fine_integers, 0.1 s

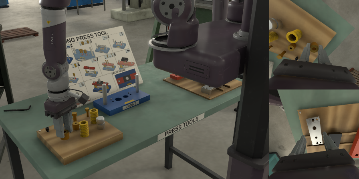R 255 -343 39, 0 0 -100, 100 2 0, 58. L 343 392 44, -1 0 -100, -28 96 0, 29. Base. Camera -466 813 594, 67 -61 -42, -68 -73 -2
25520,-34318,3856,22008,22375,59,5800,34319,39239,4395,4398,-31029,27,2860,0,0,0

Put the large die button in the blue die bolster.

25506,-34351,3854,22010,22376,73,5800,34368,37422,7995,5150,-30908,25,0,8,1,0
